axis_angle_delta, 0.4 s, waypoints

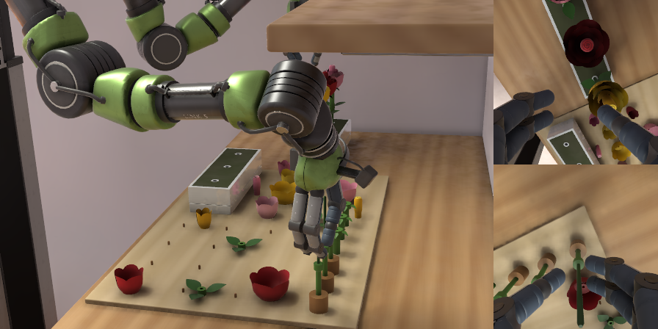R 651 -297 118, 0 1 -100, -35 -94 -1, 20, tips 0 -19 146, 12 18 147, -12 18 147. L 499 420 251, 0 1 -100, 85 -52 0, 43, tips 0 31 145, 12 -30 146, -12 -30 146. Base. Camera 797 -1203 546, -25 91 -32, 97 25 -4

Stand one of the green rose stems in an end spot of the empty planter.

right position: 0.0 0.0 -3.2; rotation: -0.26 -0.96 -0.06 0.2; gripper: 2.0; thumb: 0.0 0.0 0.0; index: 0.0 -0.1 -0.1; middle: 0.0 -0.1 -0.1
left position: 0.0 0.0 0.0; gripper: 4.3; thumb: 0.0 -0.1 0.1; index: 0.0 0.0 0.1; middle: 0.0 0.0 0.1
base: 0.0 0.0 0.0
